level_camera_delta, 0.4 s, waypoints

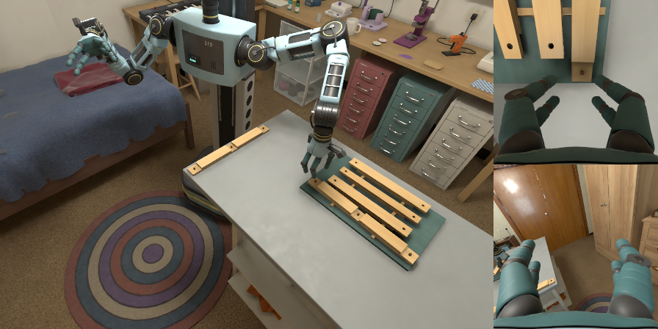R -491 474 895, 33 7 -94, -92 24 -31, 112, tips 19 -66 131, 19 66 131, -19 66 131, -19 -66 131. L 271 748 693, 6 100 -6, -75 0 -66, 51, tips 19 34 131, 19 -34 131, -19 -34 131, -19 34 131. Base. Camera 1625, 2 73 68, 100 -3 0

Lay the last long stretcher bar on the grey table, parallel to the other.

R500500500 L490549484500501500500t500500500i500500500m500499500r500501500 B500500500
